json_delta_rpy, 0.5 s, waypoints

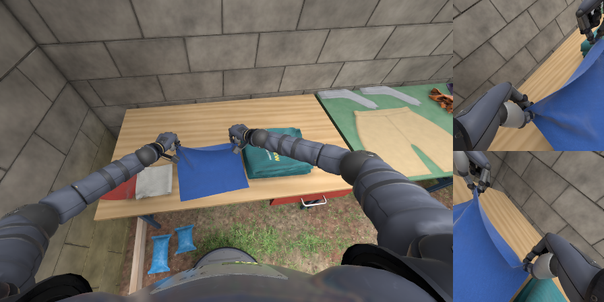R 642 -81 933, 23 14 -96, 83 49 27, 0, tips 11 40 125, 17 50 125, 6 45 63, -10 43 56, -22 42 51. L 633 185 933, 32 -11 -94, -89 30 -34, 0, tips 15 -42 124, 24 -47 124, 6 -48 125, -10 -43 56, -22 -42 51. Base. Head -5 55. Camera 122 -6 1597, 57 -5 -82, -9 -100 0

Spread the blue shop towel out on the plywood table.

{"right": {"position": {"x": 35.4, "y": 1.3, "z": -8.3}, "rotation": {"roll": 0.3, "pitch": -1.0, "yaw": -2.0}, "thumb": {"thumb_x": 8.3, "thumb_y": 33.9, "thumb_z": -16.7}, "index": {"index_x": 6.6, "index_y": -32.7, "index_z": -18.5}, "middle": {"middle_x": 0.0, "middle_y": -0.8, "middle_z": 0.5}, "ring": {"ring_x": -0.1, "ring_y": 0.2, "ring_z": -0.2}, "little": {"little_x": 0.7, "little_y": -0.8, "little_z": 0.1}}, "left": {"position": {"x": 34.9, "y": 1.8, "z": -7.6}, "rotation": {"roll": -0.2, "pitch": -1.7, "yaw": 0.9}, "thumb": {"thumb_x": 4.6, "thumb_y": -31.9, "thumb_z": -16.6}, "index": {"index_x": -6.2, "index_y": 14.2, "index_z": -6.6}, "middle": {"middle_x": -1.6, "middle_y": 16.0, "middle_z": -9.2}, "ring": {"ring_x": -0.2, "ring_y": -0.3, "ring_z": -0.2}, "little": {"little_x": 0.4, "little_y": 0.2, "little_z": 0.2}}, "head": {"pan": 0.1, "tilt": 0.0}}
